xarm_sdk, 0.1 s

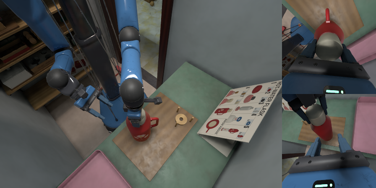R 433 -213 310, 65 29 -71, 41 -91 0, 56. L 536 -118 278, 0 0 -100, 70 -72 0, 76. Base. Camera 741 -228 867, -41 29 -86, 65 75 -6
right.set_servo_cartesian([432.9, -213.1, 310.4, -179.8, -45.2, 24.1])
right.set_gripper_position(509)
left.set_servo_cartesian([535.5, -118.1, 278.1, -179.9, 0.2, 44.2])
left.set_gripper_position(687)
base.move(0.0, 0.0, 0.0)

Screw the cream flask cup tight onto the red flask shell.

right.set_servo_cartesian([434.4, -213.7, 309.7, -179.8, -45.1, 24.1])
left.set_servo_cartesian([535.5, -118.0, 269.0, -179.9, 0.2, 18.2])
left.set_gripper_position(602)
base.move(0.0, -0.1, 0.0)
